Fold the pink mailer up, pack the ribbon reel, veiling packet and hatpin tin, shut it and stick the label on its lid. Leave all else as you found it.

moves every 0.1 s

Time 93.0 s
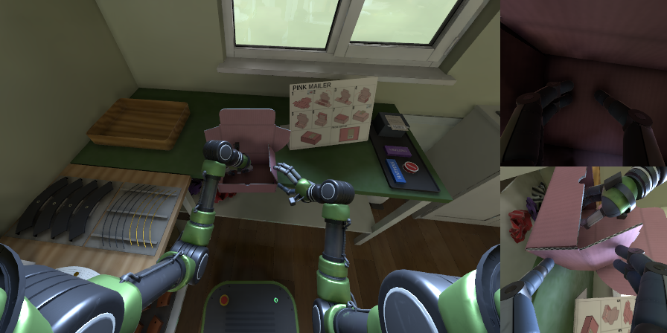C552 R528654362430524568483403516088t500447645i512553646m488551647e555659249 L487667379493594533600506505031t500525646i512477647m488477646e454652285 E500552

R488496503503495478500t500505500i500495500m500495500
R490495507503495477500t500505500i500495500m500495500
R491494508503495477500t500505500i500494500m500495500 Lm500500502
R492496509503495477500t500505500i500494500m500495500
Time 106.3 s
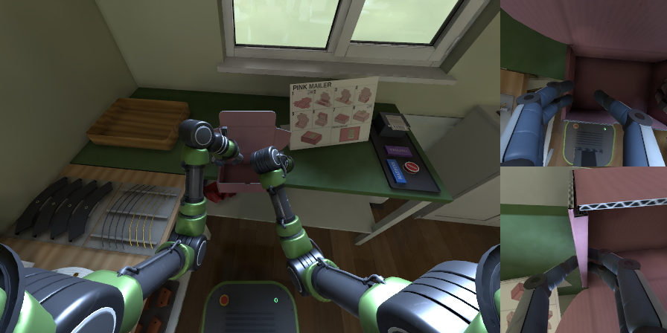C552 R526658375494586551400496495007t500487645i512510646m488510646e542654278 L478641370495594534600505500030t500524645i512477647m488477647e453649291 E500552

hold
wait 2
R502499500m500491496
R507499500
R516498502
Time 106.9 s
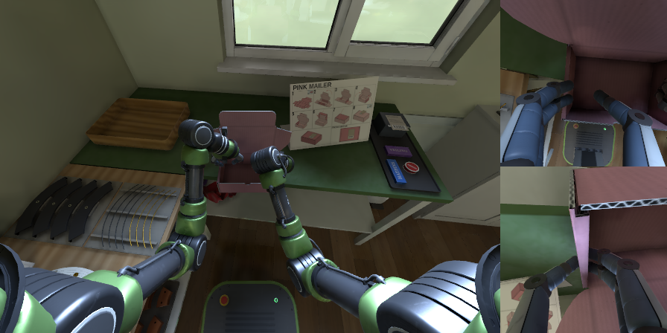C552 R526658375494586551400496495005t500488644i512510646m488509646e542654278 L478641370495594534600505500030t500524645i512477647m488477647e453649291 E500552

R525499503500501500500
R535499505
R543500506501502500500
R549500507
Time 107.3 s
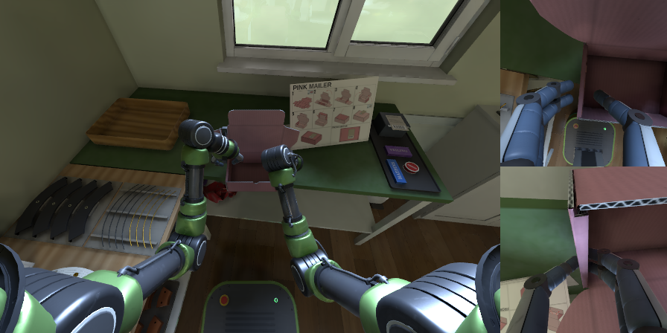C552 R536658377494586551400496496005t500488644i512510646m488509646e546654278 L478641370495594534600505500030t500524645i512477647m488477647e453649291 E500552

R552500507501502500500
R553500507
R553500507500502500500
R552500507
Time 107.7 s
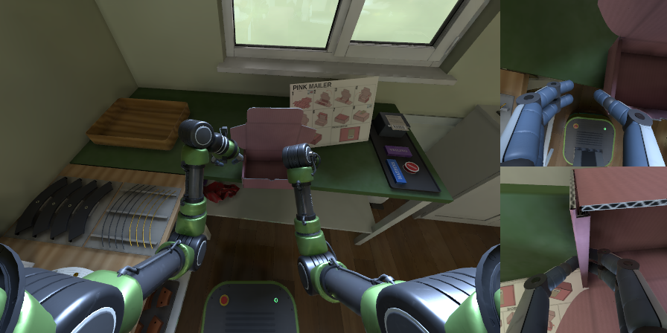C552 R551659380494585552400495497005t500488644i512510646m488509646e550655278 L478641370495594534600505500030t500524645i512477647m488477647e453649291 E500552

R553500507500502499500
R553500508
R553500508500502499500
R553501508500502500500
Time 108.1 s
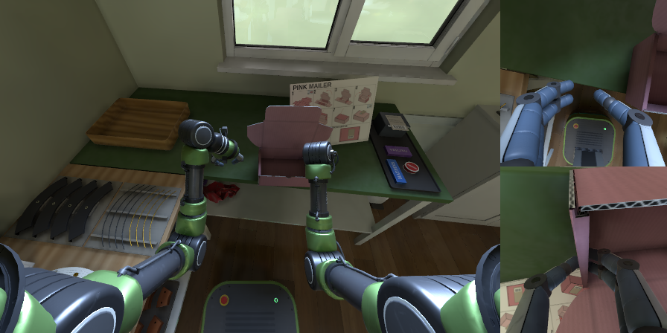C552 R570659383496586552400496499005t500488644i512510646m488509646e555654279 L478641370495594534600505500030t500524645i512477647m488477647e453649291 E500552

R553501508
R551501507500502500500
R546501506
R537501505
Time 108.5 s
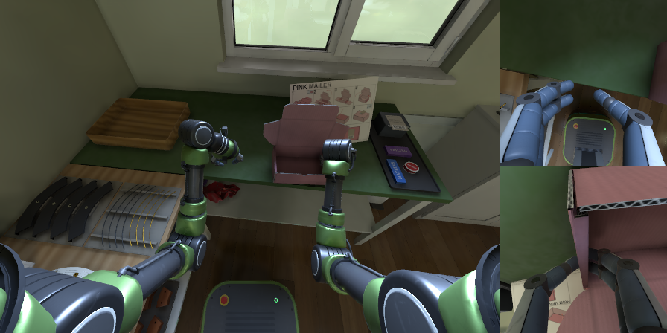C552 R586659385496586552400495501005t500488644i512510646m488510646e560653283 L478641370495594534600505500030t500524645i512477647m488477647e453649291 E500552

R529501504t500510496
R519501502
R510501501501501499500
R504501500
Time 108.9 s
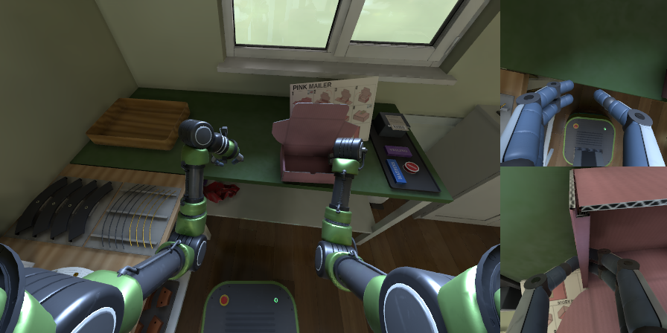C552 R594659386497585552400495501005t500488644i512510646m488510646e563652284 L478641370495594534600505500030t500524645i512477647m488477647e453649291 E500552

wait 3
Rt500505498i500495498m500495498
R499500499t500499500i500499500m500499500
R499497499t500498500i500501500m500501500
R499492499t500497500i500503500m500503500
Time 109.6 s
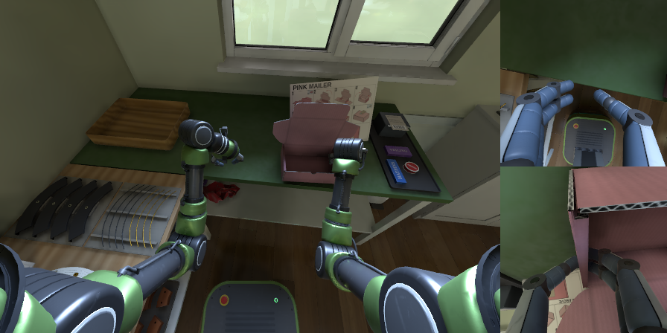C552 R594659387497585552400496502008t500486645i512511646m488510646e563652284 L478641370495594534600505500030t500524645i512477647m488477647e453649291 E500552

R499483499t500497500i500504500m500504500
R499474499t500492500i500509500m500510500
R501468499500500500500i500509500m500510500
R504469499500501501500
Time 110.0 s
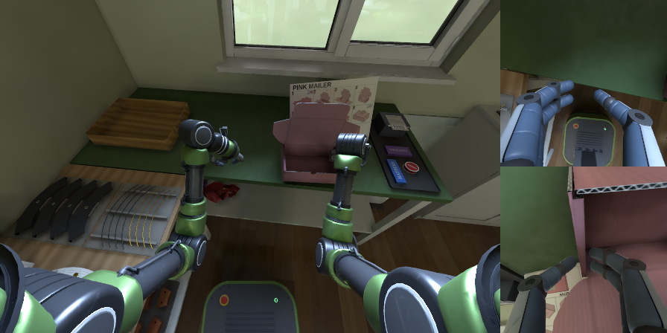C552 R594653386497585552400496502019t500481645i512517646m488517646e563651287 L478641370495594534600505500030t500524645i512477647m488477647e452649291 E500552

R510477498505504504500t500497501
R515486497510509508500i500502501
R518494495514512512500
R520497494516514513500i500501500
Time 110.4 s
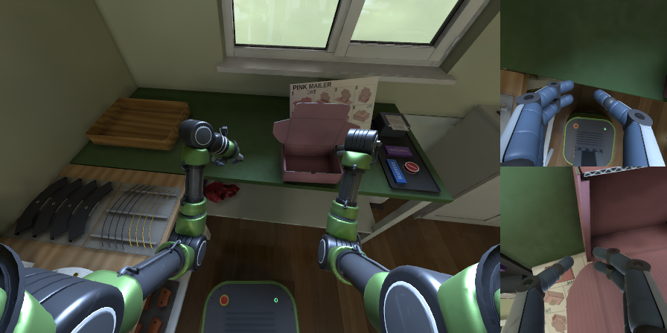C552 R598646386496581559401488509029t500476645i512522647m488522646e565650287 L478641370495594534600505500030t500524645i512477647m488477647e452649291 E500552

R520498494516514513500
R520497495516514513500
R520498495516514513500
R520497495517514513500
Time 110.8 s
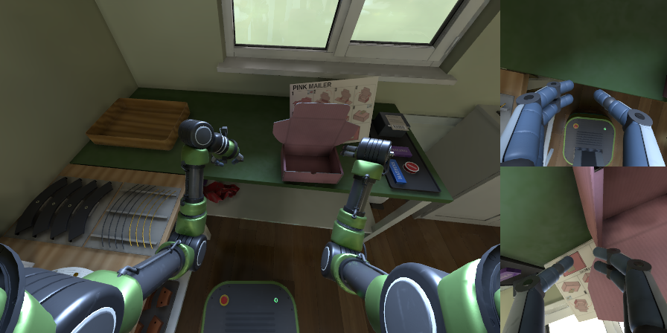C552 R605646385495568573406471520029t500476646i512522646m488522646e567653282 L478641370495594534600505500030t500524645i512477647m488477647e452649291 E500552

R520498494517515514500
R520498494516515514500
R519498495516514514500
R519497495516514513500
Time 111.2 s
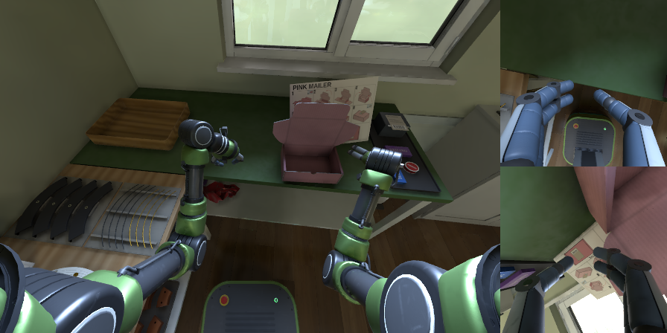C552 R611645384498555584415455527029t500476646i512522646m488522646e567654276 L478641370495594534600505500030t500524645i512477647m488477647e452649291 E500552

R519497495516514513500
R518497495516514512500
R513498496511510509500
R507499497
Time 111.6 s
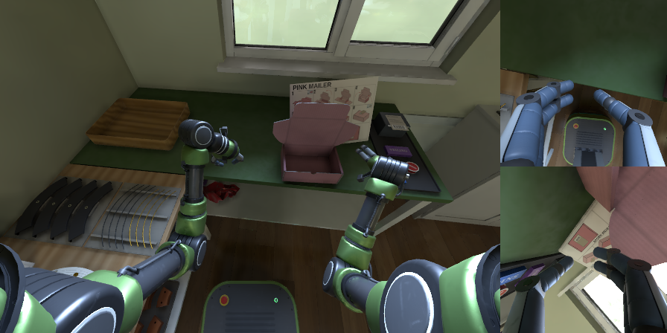C552 R617644383505538592428438530029t500476646i512522646m488522646e567656271 L478641370495594534600505500030t500524645i512477647m488477647e452649291 E500552

R503499498503502502500
hold
hold
R499499499500500500500
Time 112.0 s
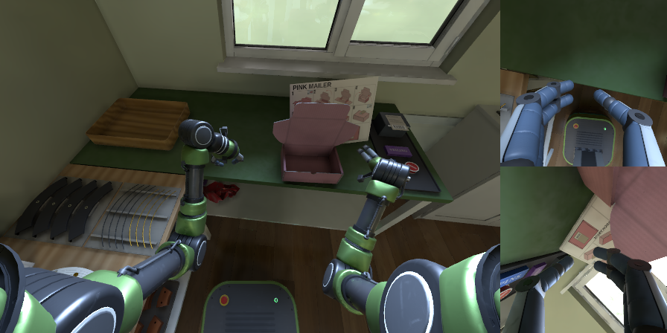C552 R618644383506536593430435530029t500476646i512522646m488522646e567656270 L478641370495594534600505500030t500524645i512477647m488477647e452649291 E500552

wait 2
R499495499e500496501 L499496499e500496501
R499490499e500491501 L499491499e500491501
R499482499e500483501 L499483499e500483501
R499475499e501477502 L500476499e500476502
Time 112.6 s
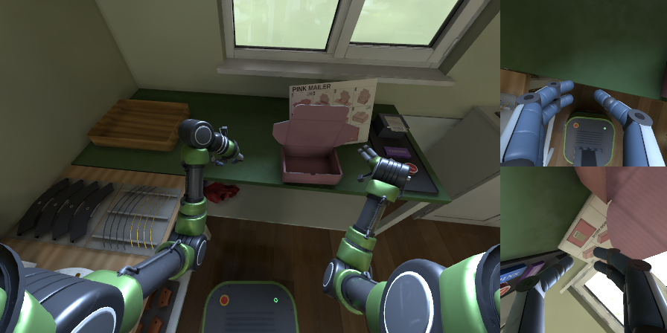C552 R618644383506536593430436530029t500476646i512522646m488522646e567656270 L478641370495594534600505500030t500524645i512477647m488477647e452649291 E500552

R500468499e501473503 L500468499e501471504
R500466499e502471504 L500466499e501469505
R500467499e501471503 L499467499e500470504
R499469500e501472502 L499470499e500471502
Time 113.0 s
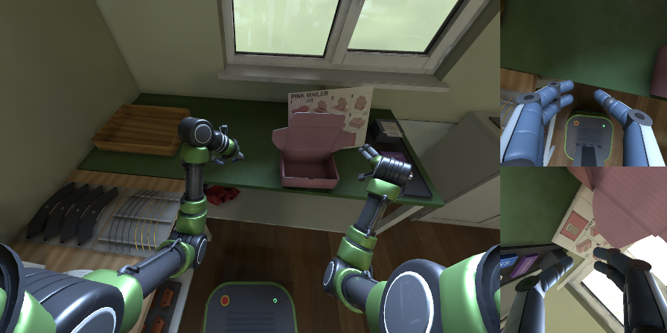C552 R618642383506536593430436530029t500476646i512522646m488522646e567657271 L478639370495594534600505500030t500524645i512477647m488477647e453649292 E500552

R499472499e500472501 L499472499e500472501
R499472499e500472501 L499473499e500472501
R499472499e500472501 L499472499e500472501
R500471499e500472501 L499472499e500472501
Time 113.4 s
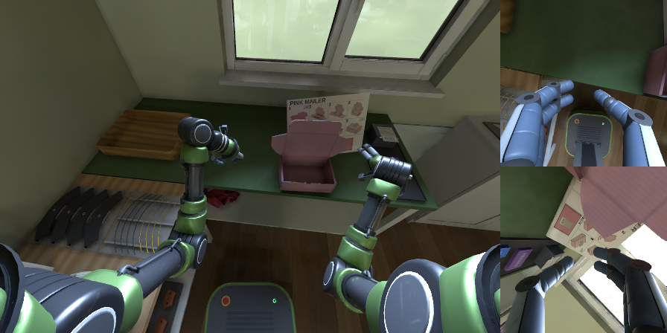C552 R618642383506536593430436530029t500476646i512522646m488522646e567657271 L478639370495594534600505500030t500524645i512477647m488477647e453649292 E500552

R500472499e500472500 L500473499e500472500
R499472499e500472501 L500472499e500471501
R499473499e500472500 L500473499e500472500
R499471499e500472501 L499471499e500471501
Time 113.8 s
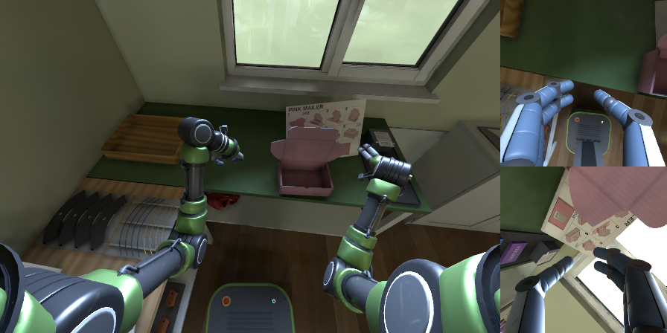C552 R618642383506536593430436530029t500476646i512522646m488522646e567656271 L478639370495594534600505500030t500524645i512477647m488477647e453648292 E500552

R499471499e500472501 L499471499e500471501
R499471499e500472501 L499471499e500471501
R499474499e500472500 L499474499e500473499
R499479499e499474498 L499480499e499475496
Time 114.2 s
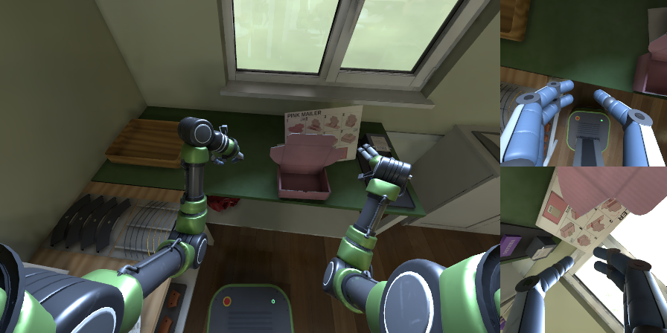C552 R618643383506536593430436530029t500476646i512522646m488522646e567657271 L478639370495594534600505500030t500524645i512477647m488477647e453649292 E500552

R500487499e499482498 L499488499e499483497
R500493499
hold
hold
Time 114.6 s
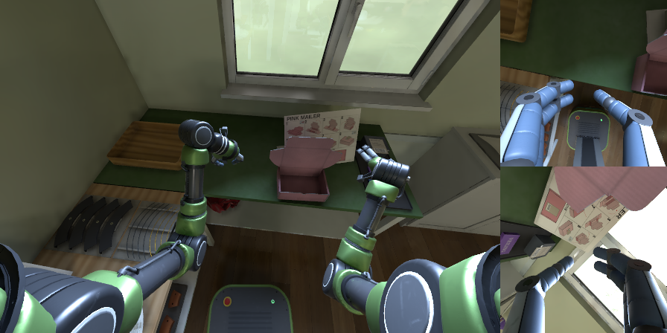C552 R618644383506536593430436530029t500476646i512522646m488522646e567656270 L478641370495594534600505500030t500524645i512477647m488477647e452649291 E500552

R499504496502508507500t500498500i500502500m500502500 L494502499509507497500
R498511493504517514500t500490500i500510500m500511500 L487505498519513495500
R497517490505523520500t500482500i500519500m500519500 L481508497526518493500
R497518489505526522500t500479500i500521500m500521500 L478507496529520492500
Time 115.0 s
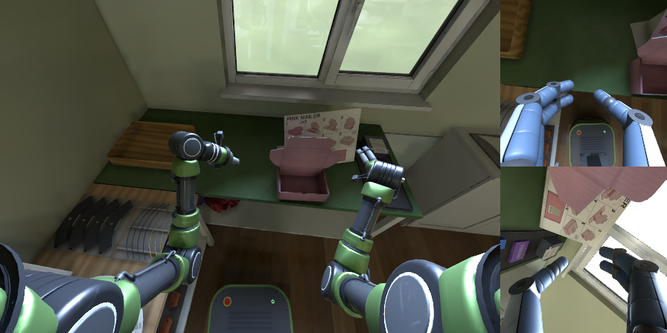C552 R618647381515535593442427536046t500468646i512531647m488531646e565657268 L475642370503588548599502490030t500524645i512477647m488477647e448653283 E500552

R497519489505526522500 L478507496530521493500
R498520490505527522500m500508500 L479507497531522493500
R498521491505527522500 L479506497531521493500
R498520491505527523500 L479506497531521493500
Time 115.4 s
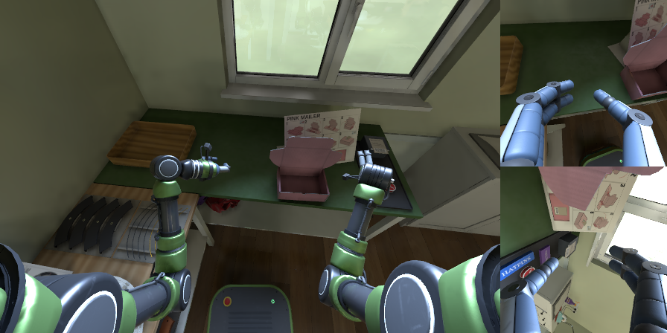C552 R618654378535536587479413544076t500453646i512545646m488545647e563657267 L469645370527563573593502464030t500524645i512477647m488477647e444657267 E500552

R498520491505527523500 L478506496531521493500
R498519490505527522500 L479506496531521493500
R498519490505527522500 L479507496531520493500
R498519490505527522500 L480506497530519493500
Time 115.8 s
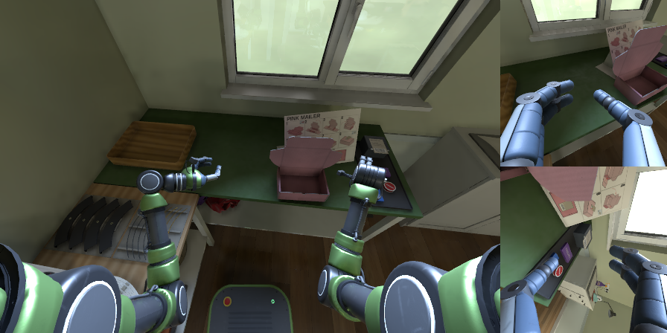C552 R618660375548541577510410541076t500453646i512546646m488546647e563657267 L463646370546538580585509447030t500524645i512477647m488477647e442659258 E500552

R498519491505527522500 L486504497522514495500
R498519491505527522500 L492501498
R499518491505527522500
R499518491505527522500
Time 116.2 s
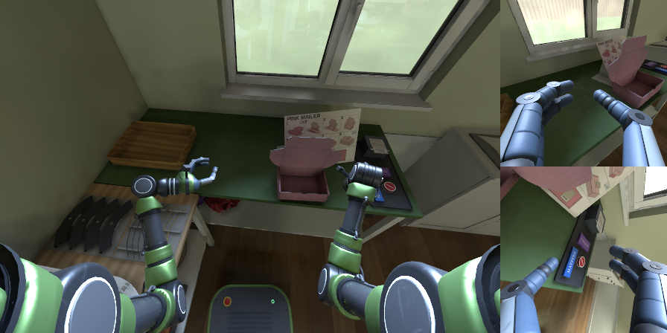C552 R618668372560551562546415526076t500453646i512546646m488546647e563657268 L460647369557520580578516440030t500524645i512477647m488477647e442659257 E500552

R499518491505527522500
R498518491505527522500
R498518491505527522500
R499518491505527522500
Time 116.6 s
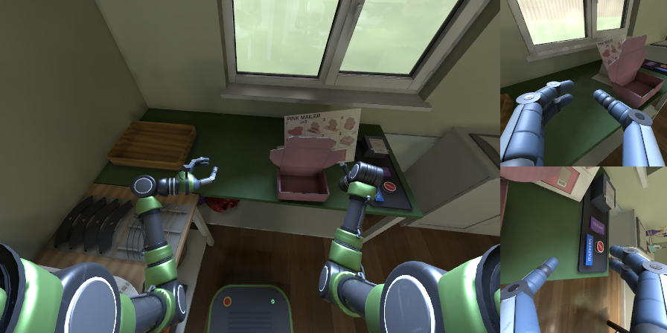C552 R617674369562563546570429504076t500453646i512546646m488546647e564657269 L460647369557520580578516440030t500524645i512477647m488477647e442659258 E500552

R499517491505527522500
R499518491504527523500
R499517491504527523500
R499517491504528523500
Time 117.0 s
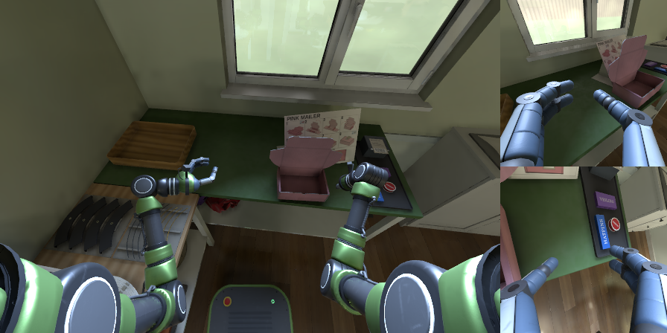C552 R617680366556577531583449477076t500453646i512546646m488546647e565656271 L460647369557520580578516440030t500524645i512477647m488477647e442659258 E500552

R499517490504528522500
R499517491504527522500
R500518490504527522500
R500517491504527522500
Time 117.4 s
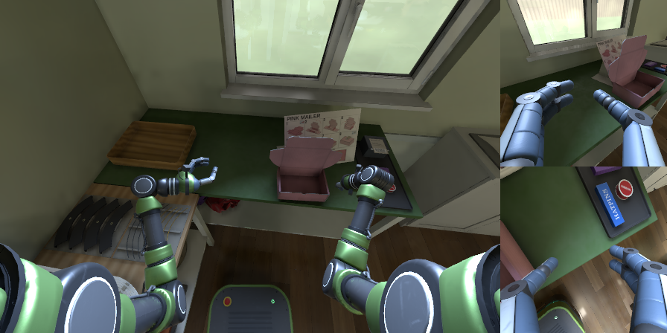C552 R617686363543588519581471450076t500453646i512546646m488546647e567656271 L460647369557520580578516440030t500524645i512477647m488477647e442659258 E500552

R500517490504527522500
R499517491504527522500
R500517491504527522500
R499516491504526521500
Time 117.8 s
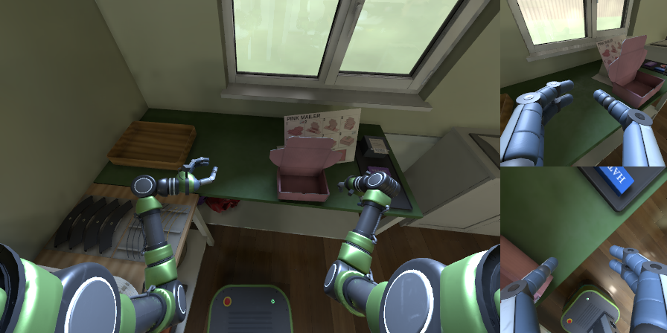C552 R616692360525596513567492426076t500453646i512546646m488546647e568656269 L460647369557520580578516440030t500524645i512477647m488477647e442659258 E500552

R500511493503519515500
hold
hold
hold
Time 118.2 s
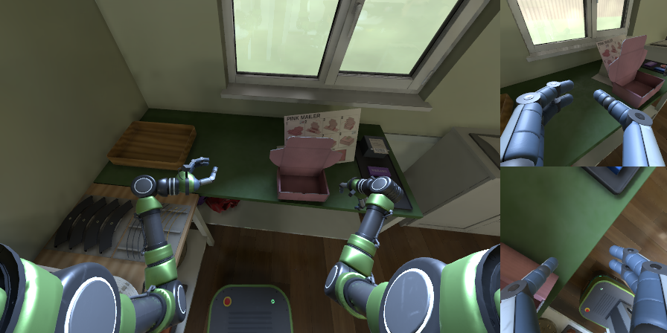C552 R616695359517598512557500418076t500453646i512546646m488546647e568656268 L460647369557520580578516440030t500524645i512477647m488477647e441659258 E500552

R499500499
hold
B501497500
B506490498
B512479497
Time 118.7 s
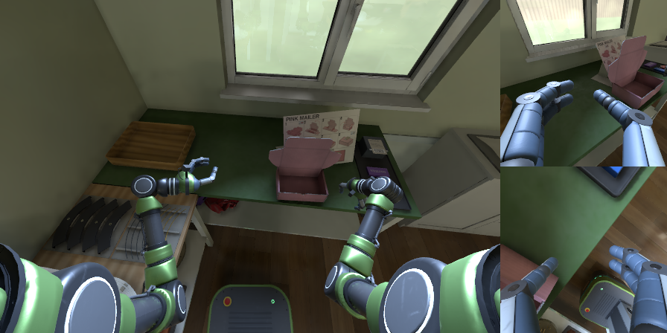C552 R616694360518598512557500418076t500453646i512546646m488546647e570656269 L460647369557520580578516440030t500524645i512477647m488477647e443659258 E500552

B519468495
B524458494
B529450492
B531445492
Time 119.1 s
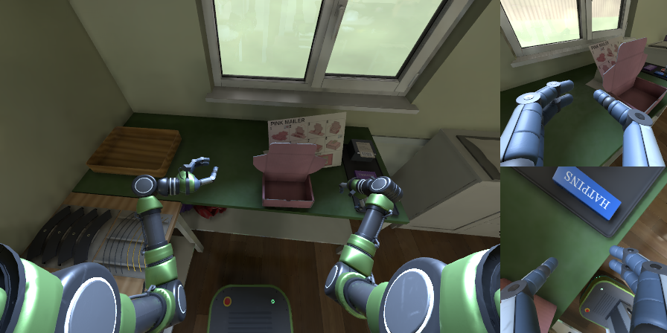C552 R616695359517598512557500418076t500453646i512546646m488546647e566656267 L460647369557520579578516440030t500524645i512477647m488477647e439659256 E500552

B532443492
B532443492
B531446492
B528451492
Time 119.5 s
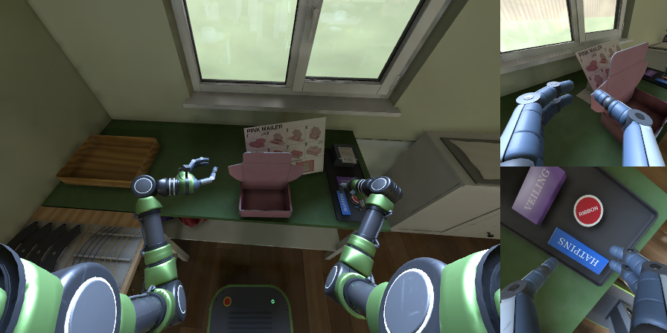C552 R615695359517598512557500418076t500453646i512546646m488546647e565656266 L460647369557520580578516440030t500524645i512477647m488477647e438659256 E500552

B524458493
B519467495
B513478497
B506489499
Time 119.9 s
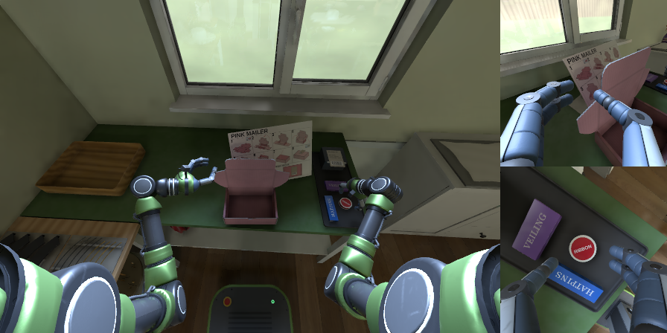C552 R615695358517598512557500418076t500453646i512546646m488546647e566656267 L459647368557521580578516440030t500524645i512477647m488477647e440659256 E500552

hold
hold
hold
hold
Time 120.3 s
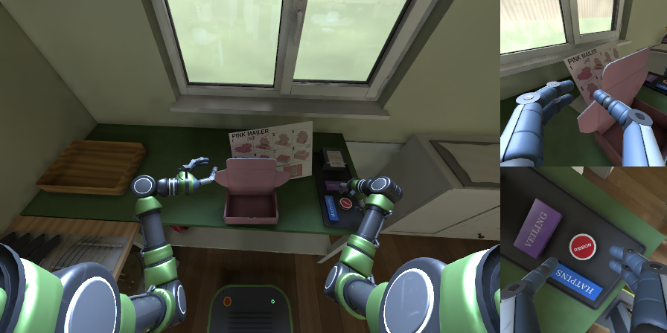C552 R616694359517598512557500418076t500453646i512546646m488546647e569656268 L460647369557520580578516440030t500524645i512477647m488477647e442659258 E500552

hold
hold
hold
hold
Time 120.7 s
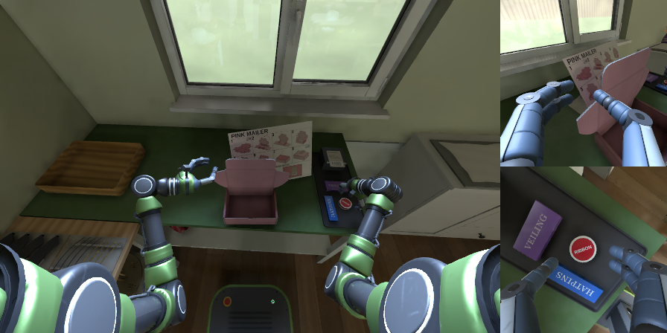C552 R616695359517598512557500418076t500453646i512546646m488546647e568656268 L460647369557520580578516440030t500524645i512477647m488477647e441659257 E500552

R502516500t500498500i500502500m500502500
R505533502
R506540503i500502500m500502500
R504534502
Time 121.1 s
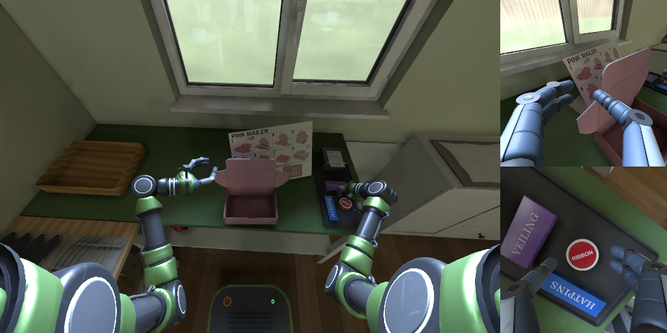C552 R617704360517598512557500418079t500451646i512547646m488547647e569656268 L460647369557520580578516440030t500524645i512477647m488477647e442659258 E500552

R501522500
R500513499
R499507499
hold
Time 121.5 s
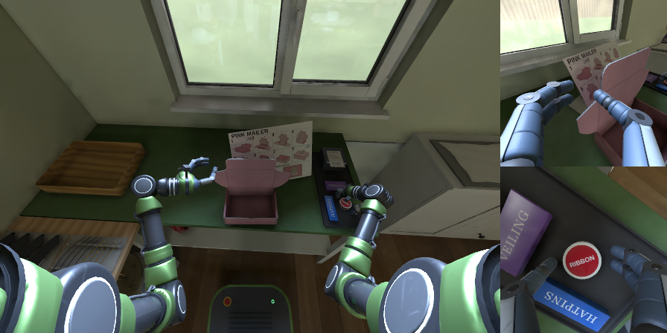C552 R618709360517598512557500418080t500451646i512547646m488548646e569656268 L460647369557520580578516440030t500524645i512477647m488477647e442659258 E500552

R500501499
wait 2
Rt500508500i500491500m500491500
Rt500512500i500488500m500487500
Rt500512500i500488500
